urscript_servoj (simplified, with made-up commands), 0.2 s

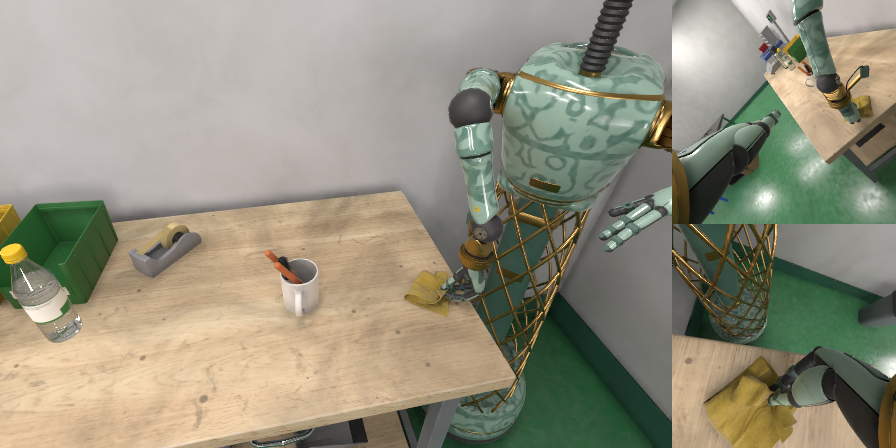R joints 105 -8 24 96 -69 -26 -17, 331 -98 851, 8 -64 -77, -10 76 -64, 0, tips 12 33 106, 18 43 106, 3 43 106. L joints 105 74 102 133 98 72 -157, 332 163 1118, 0 0 -100, -77 64 0, 25, tips 47 -87 63, 22 -121 81, 3 -128 85. Torso joints 766. Camera 963 15 1495, -66 -43 -62, -55 84 1
right: servoj([1.8256, -0.1315, 0.4220, 1.6693, -1.2111, -0.4559, -0.2882])
right: rq_move(255)
right: set_thumb([0.012, 0.033, 0.106])
right: set_index([0.018, 0.043, 0.106])
right: set_middle([0.003, 0.043, 0.106])
left: servoj([1.8306, 1.2966, 1.7815, 2.3258, 1.7032, 1.2533, -2.7449])
left: rq_move(176)
left: set_thumb([0.047, -0.087, 0.063])
left: set_index([0.022, -0.121, 0.081])
left: set_middle([0.003, -0.128, 0.085])
set_torso([0.766])

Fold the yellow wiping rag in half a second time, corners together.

right: servoj([1.8235, -0.1269, 0.4466, 1.6705, -1.2329, -0.4800, -0.2928])
right: set_thumb([0.014, 0.049, 0.101])
right: set_index([0.017, 0.034, 0.103])
right: set_middle([0.004, 0.038, 0.104])
left: servoj([1.8351, 1.2943, 1.7848, 2.3218, 1.7092, 1.2585, -2.7457])
left: rq_move(177)
set_torso([0.764])
